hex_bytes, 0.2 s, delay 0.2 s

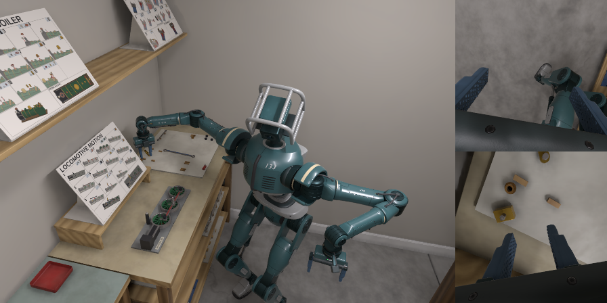R -446 1028 1556, 0 100 0, 88 0 48, 43. L 407 1074 809, 0 100 0, -94 0 34, 110. Base. Camera 1107, 1 54 84, 100 -2 0

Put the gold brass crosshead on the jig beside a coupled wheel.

8797328348008008009CD800800800800800800000800800800
